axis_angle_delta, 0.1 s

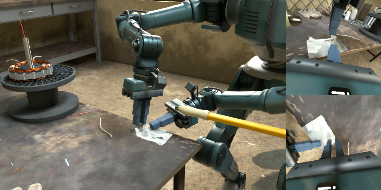R 493 -234 50, 17 -5 -98, 96 -23 18, 14. L 438 -222 13, 88 -44 -19, -45 -89 -2, 0. Camera 1075 221 432, -74 -56 -38, -60 80 -2

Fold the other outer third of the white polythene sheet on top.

right position: 0.2 -0.5 -0.4; rotation: -0.21 -0.70 -0.68 4.4
left position: 0.0 0.1 -0.2; rotation: 0.53 0.83 0.19 0.4; gripper: 0.0
